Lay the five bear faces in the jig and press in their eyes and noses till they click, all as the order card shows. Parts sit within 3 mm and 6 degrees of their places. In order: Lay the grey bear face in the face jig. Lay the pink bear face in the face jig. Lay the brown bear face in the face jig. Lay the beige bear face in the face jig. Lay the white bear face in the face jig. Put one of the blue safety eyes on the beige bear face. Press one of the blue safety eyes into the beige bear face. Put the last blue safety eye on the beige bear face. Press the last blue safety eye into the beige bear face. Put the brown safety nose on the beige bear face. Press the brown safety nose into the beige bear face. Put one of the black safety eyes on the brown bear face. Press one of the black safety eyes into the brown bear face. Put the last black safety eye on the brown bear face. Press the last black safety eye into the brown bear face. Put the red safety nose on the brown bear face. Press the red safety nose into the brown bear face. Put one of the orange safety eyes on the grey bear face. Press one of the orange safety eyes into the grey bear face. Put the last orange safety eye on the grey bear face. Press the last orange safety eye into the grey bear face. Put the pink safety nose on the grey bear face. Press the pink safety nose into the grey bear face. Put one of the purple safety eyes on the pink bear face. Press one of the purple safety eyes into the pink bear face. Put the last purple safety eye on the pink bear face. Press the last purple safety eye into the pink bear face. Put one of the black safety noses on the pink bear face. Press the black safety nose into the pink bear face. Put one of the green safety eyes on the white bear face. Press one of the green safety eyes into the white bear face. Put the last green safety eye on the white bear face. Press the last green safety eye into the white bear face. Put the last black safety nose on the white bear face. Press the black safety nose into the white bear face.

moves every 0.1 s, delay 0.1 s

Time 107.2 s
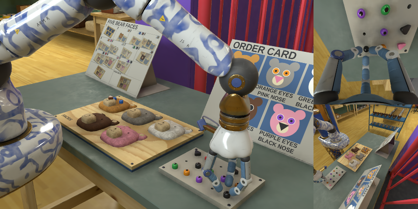C523 R541613401499600500599501513019t500483646i515508646m485509647e475508421

R500505500
hold
hold
Rt500502500i498499500m502499500
Rt500505500i496498500m504497500
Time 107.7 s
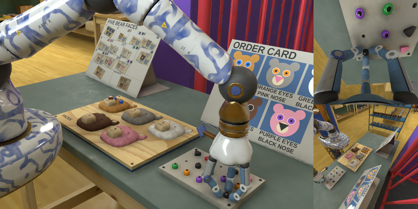C523 R541615401500600500599500513018t500483646i514508646m486509647e475509421

hold
Rt500505500i496498500m504497500
Rt500503498i496498497m505497497
Rt500508495i489493493m512493493
Rt500513492i482490488m518490488
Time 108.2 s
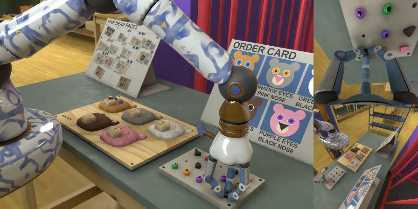C523 R541615401500600500599500513012t500486647i512507646m488507647e475509421

Rt500514492m518490488
Rt500513493
R500499500m517490489
R500497500
R500495500
